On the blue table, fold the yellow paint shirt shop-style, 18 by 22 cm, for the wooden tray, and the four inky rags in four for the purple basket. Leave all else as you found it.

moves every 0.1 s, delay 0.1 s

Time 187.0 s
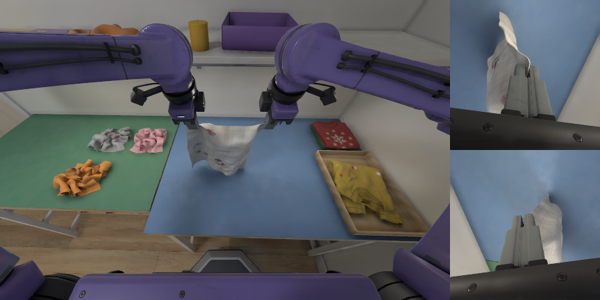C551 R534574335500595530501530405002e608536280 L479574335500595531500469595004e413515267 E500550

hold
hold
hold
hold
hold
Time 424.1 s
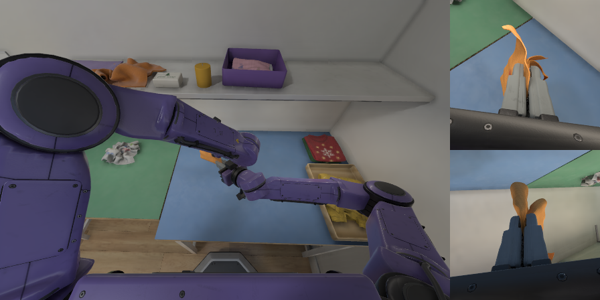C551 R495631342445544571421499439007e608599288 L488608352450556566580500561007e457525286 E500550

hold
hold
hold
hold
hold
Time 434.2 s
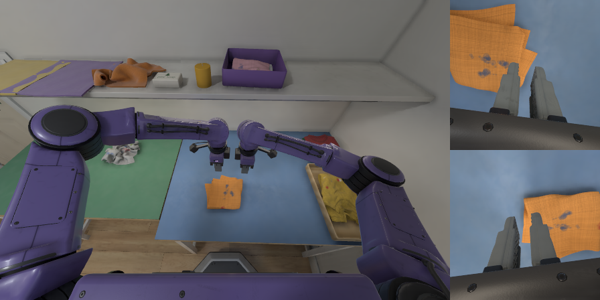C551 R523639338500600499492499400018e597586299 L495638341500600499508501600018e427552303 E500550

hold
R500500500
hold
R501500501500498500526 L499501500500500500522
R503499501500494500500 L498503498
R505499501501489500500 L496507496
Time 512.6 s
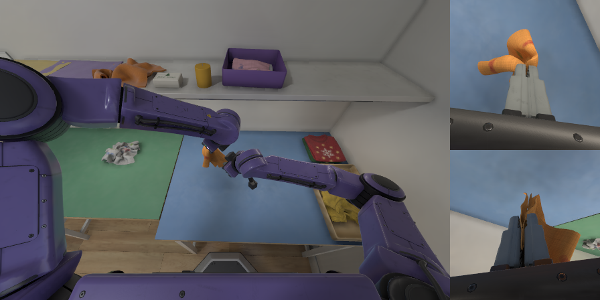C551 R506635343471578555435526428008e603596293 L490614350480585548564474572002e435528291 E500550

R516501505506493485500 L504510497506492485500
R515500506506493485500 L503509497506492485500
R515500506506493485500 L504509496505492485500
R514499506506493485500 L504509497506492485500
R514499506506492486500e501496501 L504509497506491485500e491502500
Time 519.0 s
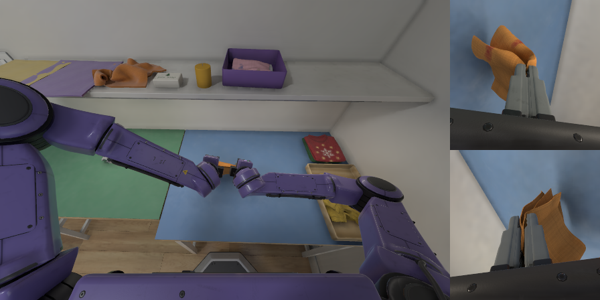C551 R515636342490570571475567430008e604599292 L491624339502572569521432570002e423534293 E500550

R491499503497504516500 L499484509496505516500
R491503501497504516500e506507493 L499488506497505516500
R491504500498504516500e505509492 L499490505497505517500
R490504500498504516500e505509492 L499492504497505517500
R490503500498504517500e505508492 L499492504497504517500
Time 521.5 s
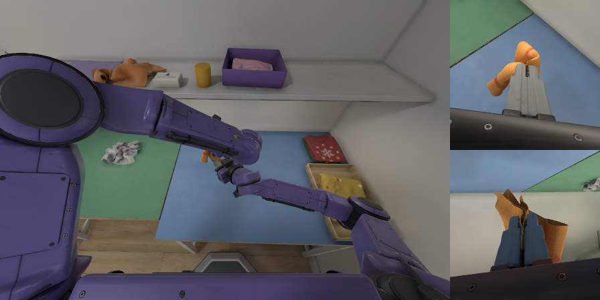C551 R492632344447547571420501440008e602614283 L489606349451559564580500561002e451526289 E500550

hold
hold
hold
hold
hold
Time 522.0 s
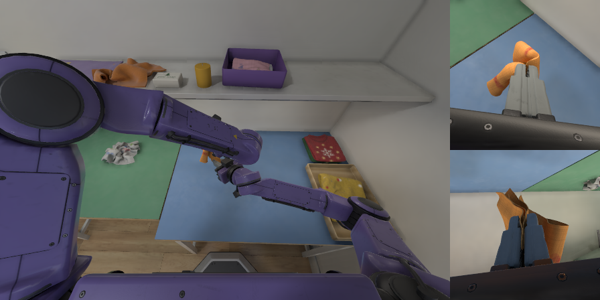C551 R492632344447547571420501440008e602614283 L489606349451559564580500561002e451526289 E500550

hold
hold
hold
hold
hold
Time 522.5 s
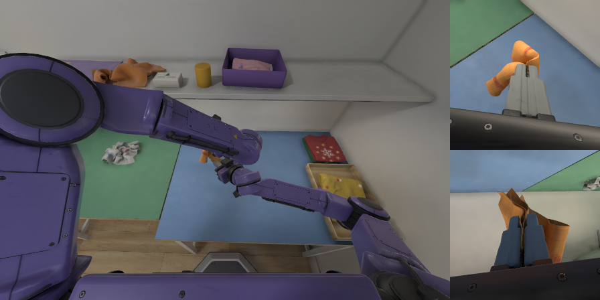C551 R492632344447547571420501440008e602614283 L489606349451559564580500561002e451526289 E500550

hold
hold
hold
hold
hold
hold
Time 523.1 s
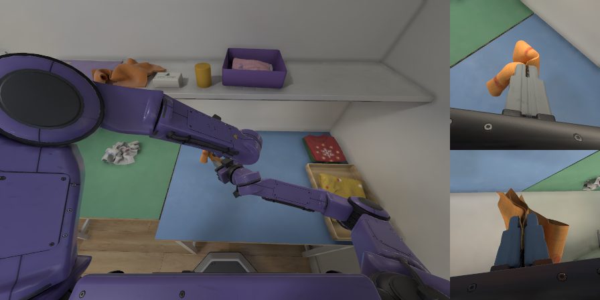C551 R492632344447547571420501440008e602614283 L489606349451559564580500561002e451526289 E500550

hold
hold
R500500500500500500524
hold
hold
hold
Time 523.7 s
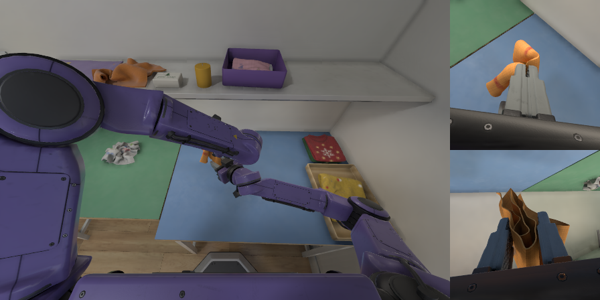C551 R492632344447547571420501440032e602614283 L489606349451559564580500561002e451526289 E500550

hold
hold
hold
hold
hold
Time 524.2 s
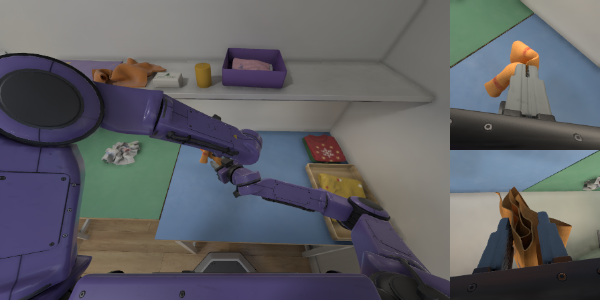C551 R492632344447547571420501440032e602614283 L489606349451559564580500561002e451526289 E500550

hold
hold
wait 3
R500500500500500500497
hold
R500500500500500500497
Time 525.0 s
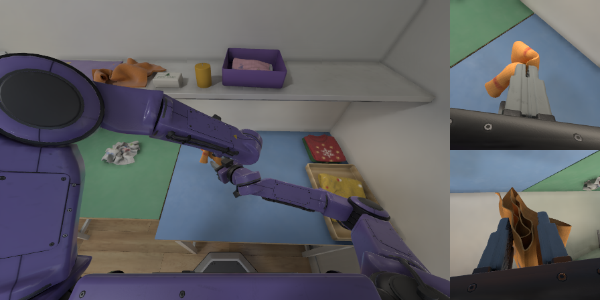C551 R492632344447547571420501440029e602614283 L489606349451559564580500561002e451526289 E500550

hold
R500500500500500500497
hold
R500500500500500500497
hold
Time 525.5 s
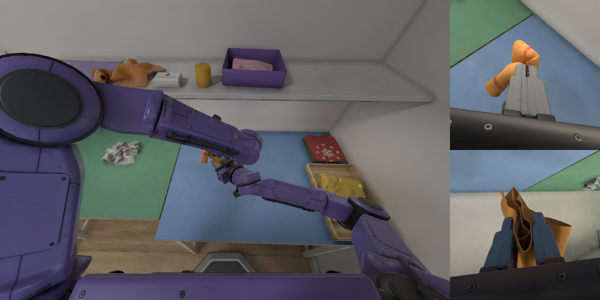C551 R492632345447547571420501440020e602614283 L489606349451559564580500561002e451526289 E500550

R500499499500500500497
hold
R500499500500500500497
R500500500
R500500500500500500497
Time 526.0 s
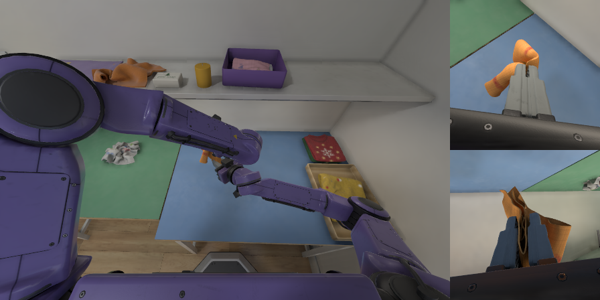C551 R492632344447547571420501440014e602614283 L489606349451559564580500561002e451526289 E500550

hold
R500500500500500500497
hold
R500500500
hold
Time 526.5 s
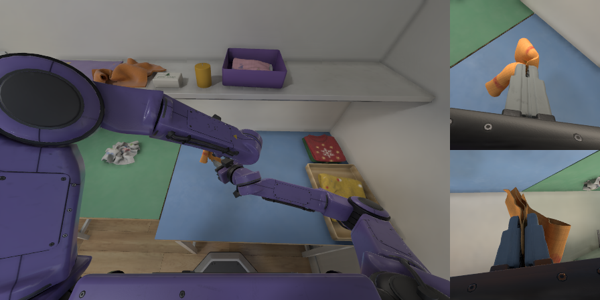C551 R492632344447547571420501440009e602614283 L489606349451559564580500561002e451526289 E500550

hold
hold
hold
hold
R503502501500499497500 L500501500500499498500
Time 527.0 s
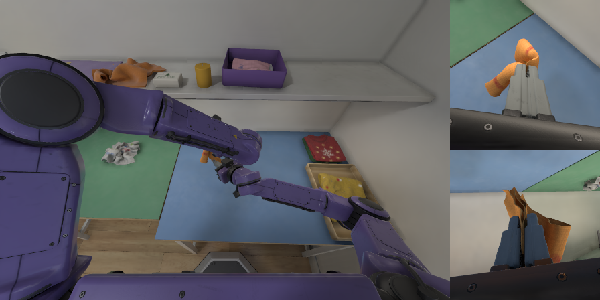C551 R492632344447547571420501440009e602614283 L489606349451559564580500561002e451526289 E500550

R507504501500498494500 L501504500501498494500
R511506503501497490500 L501507501502497490500
R514507503502496487500 L502509501502496487500
R516508504502496485500 L502510501502496485500
R518508505502496484500 L502511501502496484500
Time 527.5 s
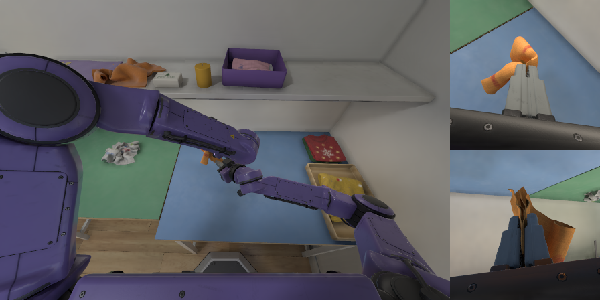C551 R497634346451552570423512437009e604610284 L490609349457564564576488564002e448527290 E500550

R517507505502496484500 L502511501503496484500e484504505
R517506505502496484500 L502511501503495483500
R517505505502496483500 L503511501503495483500
R517504505501496483500 L503510501502495483500
R516502506501495484500 L503510501502495484500
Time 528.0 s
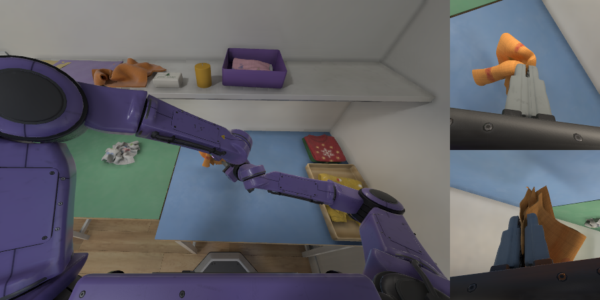C551 R504637348460560569432530433009e606605286 L491613350468570564567469568002e442528291 E500550

R516501506502495484500e501490504 L502510501502495484500
R516501506502496484500 L502511501503495484500
R515501506502496484500 L503511502503495483500e484506505
R515501507502496484500 L503510502503495483500e483507505
R514501507502496483500 L503510501502495483500
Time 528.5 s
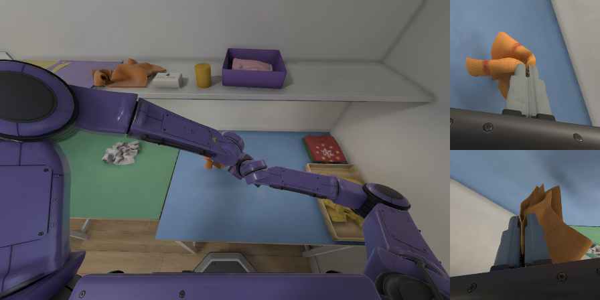C551 R510638350469566568445546430009e607601288 L492618351480574565553453570002e437530293 E500550

R514500507502496483500 L503510501502496484500
R513500506502496484500 L503510501502496484500
R512499506502496484500 L503510501503495484500
R511499507502496484500 L503509502503495483500
R511498507502496483500e494495507 L503509502503495483500
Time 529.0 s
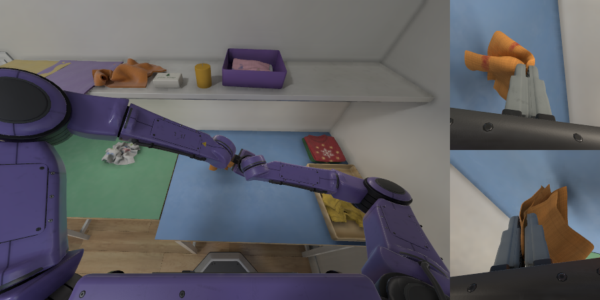C551 R515638353481570569461559429008e606597291 L493622351492574566536440571002e431533294 E500550

R511497507503496484500 L502509502503495483500
R510496507503496484500 L502509502502495483500
R510495507503496484500 L502509501502495484500e483514505
R509494507502496484500 L503509501502495484500
R508495507502496484500 L502509502503495484500
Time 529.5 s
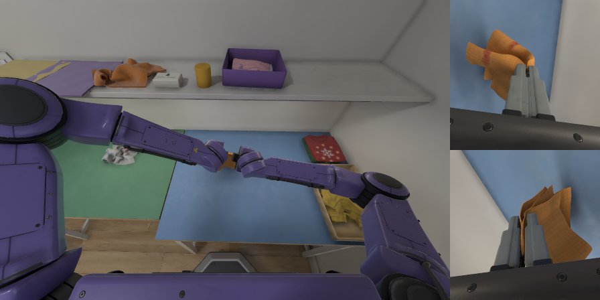C551 R519636356493570571480568430008e604595293 L494625352504573569516432571002e425537296 E500550

R506495506502497486500 L502507502503496486500
R505496504501498489500 L501506501502497489500
hold
R502498501
hold
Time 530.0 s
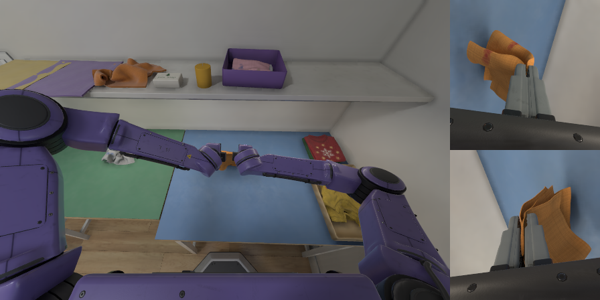C551 R521635357500570572491571430008e602593295 L495628352512570571504428570002e421541297 E500550

hold
hold
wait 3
R502497499499499497500 L502500498499499497500
R504494497498497493500e499499501 L503500496498498493500
R507490495497496488500 L505499493496497489500
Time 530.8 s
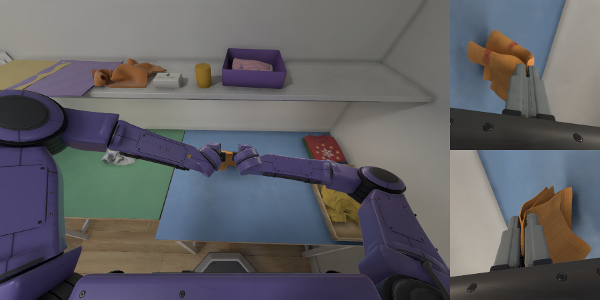C551 R521634357501570571494571430008e601592295 L495628352513570570501429570002e421542297 E500550

R508487494495495485500 L506499491495496485500
R509485494494495483500 L506499489494496483500
R509484494493495482500 L507499489494495482500
R508484494493494482500 L507499489494495482500
R507484494493494482500 L507499489493495482500
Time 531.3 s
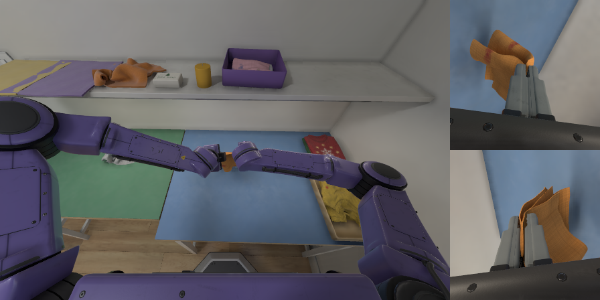C551 R525628355513574566515564425008e599587298 L498627348525571566482436575002e414545296 E500550

R505483494493494482500e488486509 L507499489493495482500
R503483494493495482500e485486510 L507499489493495482500
R503483495493495482500e483485510 L507499488493495482500
R502484495494495481500e485485509 L507498489494495482500
R503484495494494481500 L508498489494495482500
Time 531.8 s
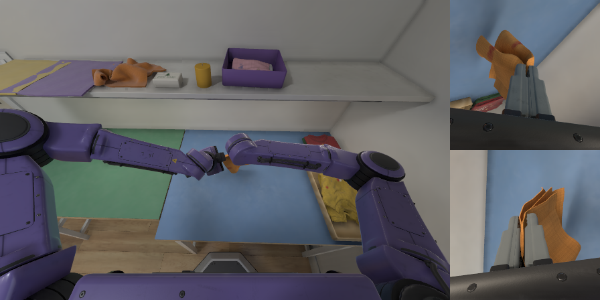C551 R526622353526575561535551421008e594581302 L501627344538569562462450578002e407551295 E500550

R502484495493494482500 L508499489494495482500
R503484496493495482500 L508498489494496482500
R502485496493495482500 L507498489493496482500
R501486496493495482500 L507498489493496482500
R500486496493494482500e479467505 L507498489493495482500
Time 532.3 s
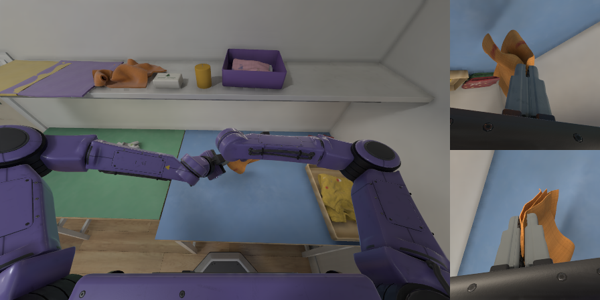C551 R527616351541572556552532421008e587573305 L504626339550563559447469579002e400559293 E500550

R499486496493494482500e478461503 L507498489494495482500
R498486496493495482500e474461502 L507498489494495482500
R497487496493495482500e472462500 L506497490494495482500
R496487497493495482500e472463498 L506498490494495483500
R496490498494496485500e475469497 L505498491494496485500
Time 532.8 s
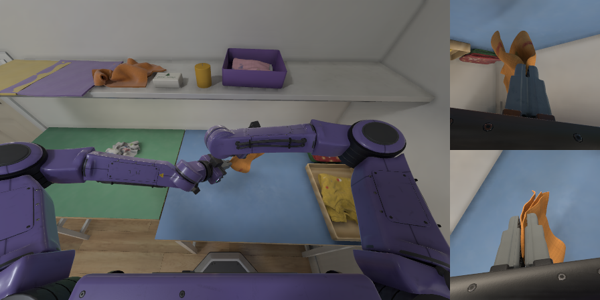C551 R526611349554565554564510424008e578558305 L507625335561554558436490576002e395569291 E500550

R497492498495497489500e480478497 L504498493496497488500
R498495499497498493500 L503499495
hold
L501501499499500499500
R500499500500500500500
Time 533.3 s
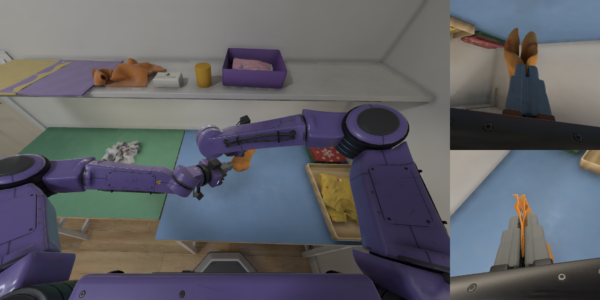C551 R525608349559562552567500425008e572552305 L508624333565550558434500575002e393573289 E500550

hold
hold
hold
hold
hold
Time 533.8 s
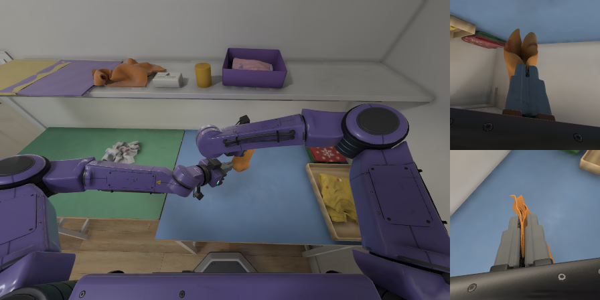C551 R525608349559562552566500425008e572552305 L508624334565550557434500575002e393573289 E500550

hold
hold
hold
hold
hold
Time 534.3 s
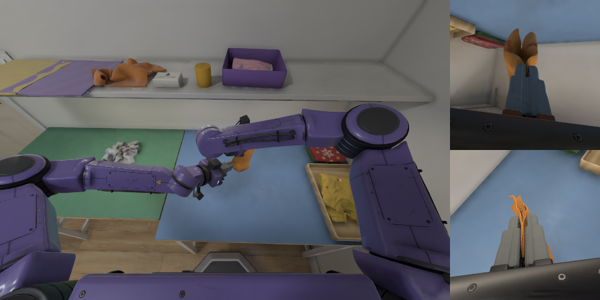C551 R525608349559562552566500425008e572552305 L508624334565550557434500575002e393573289 E500550

hold
hold
hold
L500500499500500500540
L500500499500500500540
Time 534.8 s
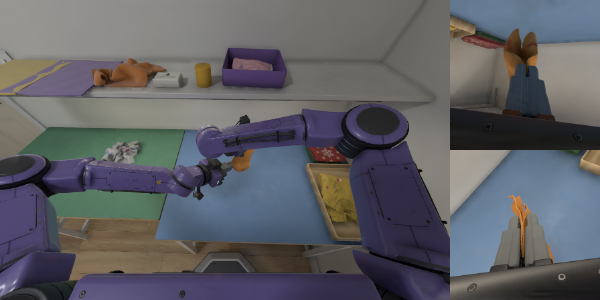C551 R525608349559562552566500425008e572552304 L508625334565550557434500575008e393573289 E500550

L500499500500500500540
L500499500500500500530
hold
L500500500
hold
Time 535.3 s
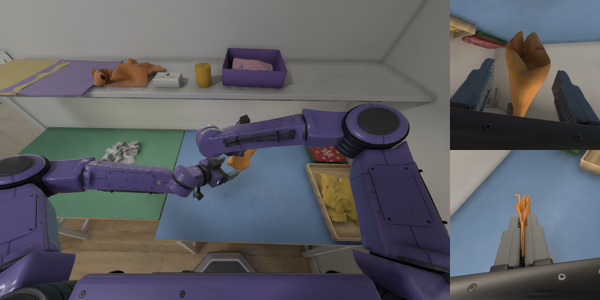C551 R525608349559562552566500425008e572552304 L508625333565550557434500575072e393573289 E500550

hold
L501500501
L503501501
L505503502
L507504504
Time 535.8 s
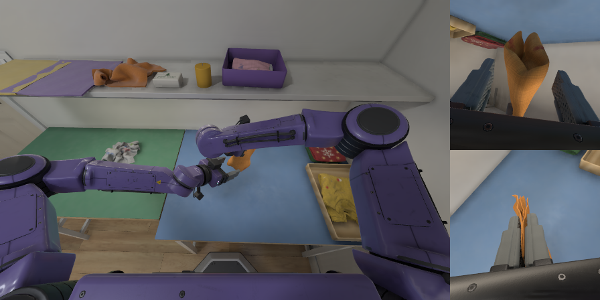C551 R525608349559562552566500425008e572552305 L508625334565550557434500575072e393574290 E500550

L508506506
L510507507
L512508508
L511508508
L510506507
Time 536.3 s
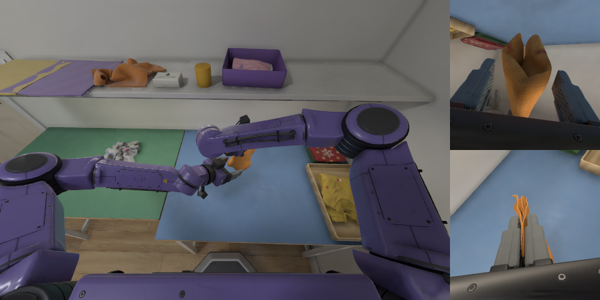C551 R525608349559562552566500425008e572552304 L512627336565550557434500575072e398576293 E500550

L506505505
hold
L501501501
hold
hold
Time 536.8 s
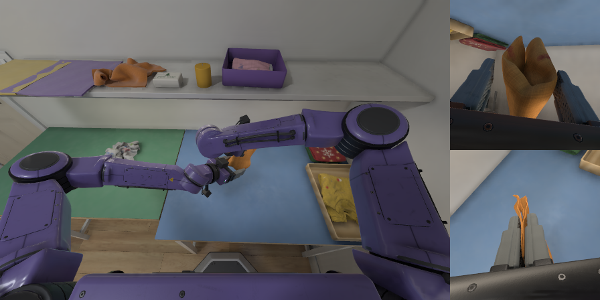C551 R525608349559562552567500425008e572552304 L514629338565550557434500575072e399577294 E500550

hold
hold
L499500501500500500460
L498500502500500500460
L498500502500500500460
L499500501500500500490
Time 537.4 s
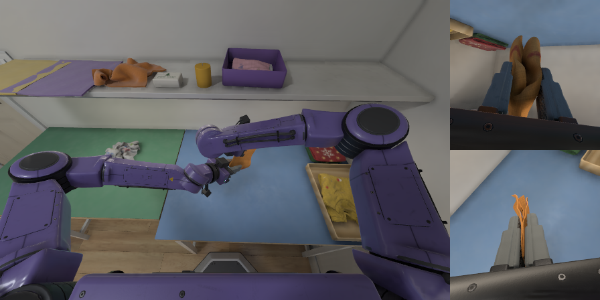C551 R525608349559562552566500425008e572552304 L514629338565550557434500575021e399576294 E500550

L499500500500500500490
L500500500500500500490
L500500500500500500494
L500500500500500500494
L500500500500500500494
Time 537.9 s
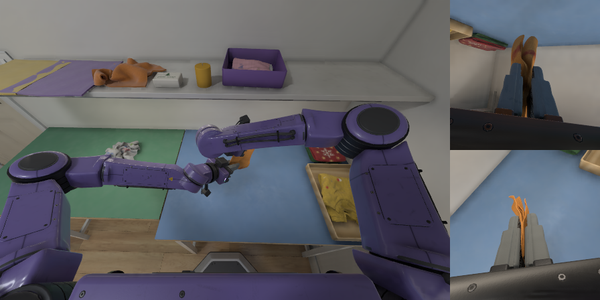C551 R525608349559562552566500425008e572552304 L514629339565550557434500575008e399576294 E500550

hold
hold
hold
hold
hold
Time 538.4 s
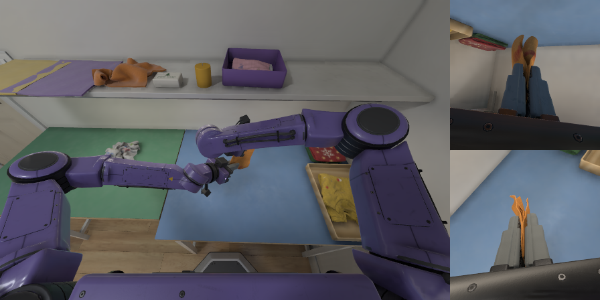C551 R525608349559562552566500425008e572552304 L514629339565550557434500575008e399576294 E500550

hold
R501498500 L500497500
R501492500e500491500 L500491500e500493500
R500483500e500482500 L500482500e500484500
R500473499e500474500 L500474500e500476500
R500467499e500469499 L500467499e500469500
R500467499e500469499 L500467499e500469500
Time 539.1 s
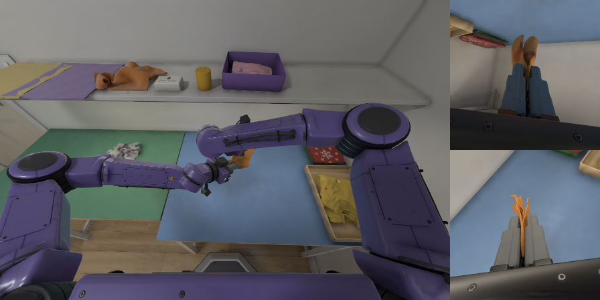C551 R525608349559562552567500425008e572550304 L514628339565550557434500575008e399575294 E500550

R500470500e500470499 L500469500e500471500
R500473500e499473500 L500473500e500473500
R500474500e499474500 L500475500e500474500
R500478500e500477501 L500479500e501478500
Re500485502 Le501485501
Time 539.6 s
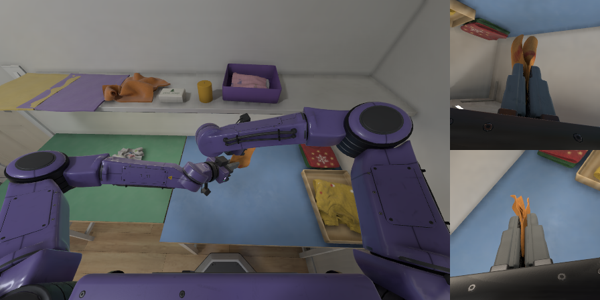C551 R525607349559562552566500425008e572551304 L514628338565550557434500575008e399576294 E500550

hold
hold
hold
hold
hold
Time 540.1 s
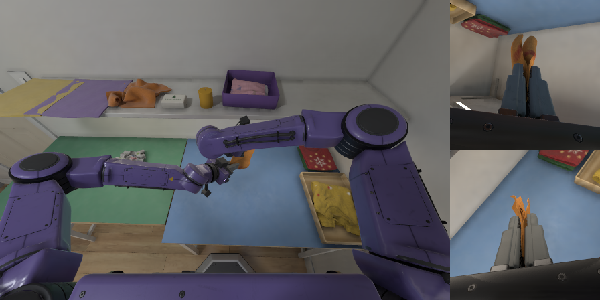C551 R525609349559562552567500425008e572552304 L514630338565550557434500575008e399577294 E500550

hold
hold
hold
hold
hold
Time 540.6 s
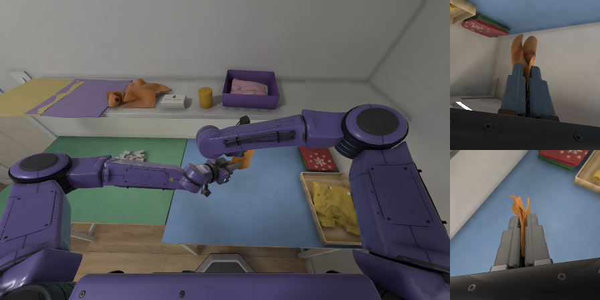C551 R525609349559562552567500425008e572552305 L514629338565550557434500575008e399577294 E500550

hold
hold
hold
hold
hold
hold
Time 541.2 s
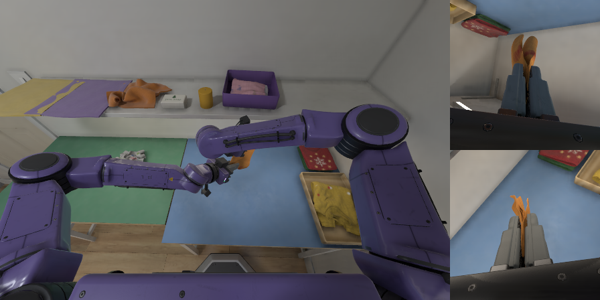C551 R525609349559562552566500425008e572552305 L514629339565550557434500575008e399577294 E500550

L500499500
R502497499500501503500 L499496500501501503500
R504495498501503506500 L498492500501502506500
R506491496502505511500 L496487500502504511500
R508490495503507514500 L495483500502506514500
R508488494503508517500 L494480500502507517500
R508488494503508518500 L493478500502508518500
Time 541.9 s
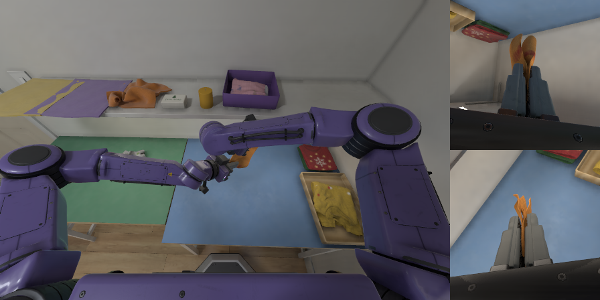C551 R527606348554567551562510422008e579550303 L512625339562556555438491578008e401565295 E500550

R507488494503508518500e528500492 L493478500502508518500
R506488494502508518500e527502492 L492478501503508518500
R505489494502509518500e525503492 L492478501503507518500
R503489495502509518500 L492478501503507518500
R501490495503509518500 L493478501502507518500
